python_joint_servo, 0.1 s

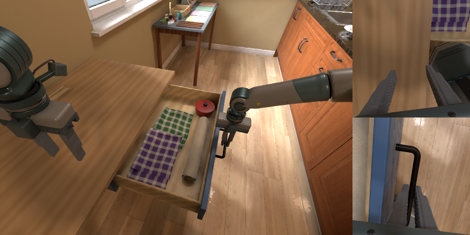R joints 94 46 -122 107 -96 61 85, 556 -280 752, 0 0 -100, -39 -92 0, 12. L joints 118 53 -101 142 -73 89 73, 389 249 1019, 3 8 -100, -22 -97 -9, 60. Torso joints 656. Base. Head -6 46. Camera 135 -8 1383, 69 -7 -72, -10 -100 0
right.servo_j([1.645, 0.794, -2.135, 1.873, -1.681, 1.068, 1.490])
right.gripper.move(0.012)
left.servo_j([2.065, 0.921, -1.767, 2.472, -1.268, 1.549, 1.279])
left.gripper.move(0.060)
torso.move(0.656)
base.move(0.000, 0.000, 0.000)
head.move(-0.099, 0.798)

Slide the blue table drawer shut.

right.servo_j([1.643, 0.788, -2.132, 1.868, -1.677, 1.070, 1.491])
right.gripper.move(0.002)
